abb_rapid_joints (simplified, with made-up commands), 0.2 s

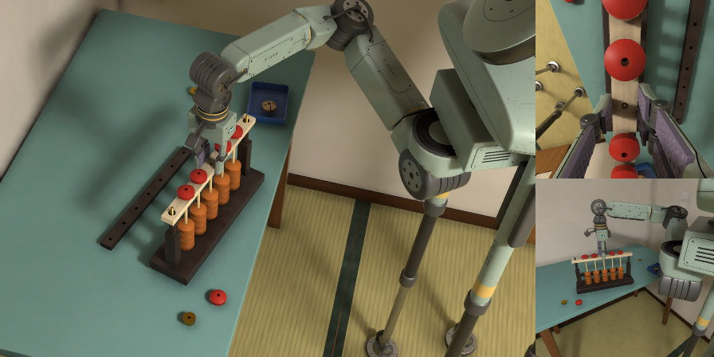R joints 76 109 -78 107 -68 95 -16, 654 -148 951, 0 0 -100, 76 -65 0, 27. Torso joints 609. Base. Camera 886 1045 2300, -19 -63 -75, -98 21 7
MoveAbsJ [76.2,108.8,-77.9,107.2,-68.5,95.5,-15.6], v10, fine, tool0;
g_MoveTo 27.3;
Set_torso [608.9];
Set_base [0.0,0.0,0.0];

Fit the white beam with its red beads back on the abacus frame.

MoveAbsJ [76.3,108.2,-78.8,107.9,-69.2,94.7,-15.4], v50, fine, tool0;
g_MoveTo 14.7;
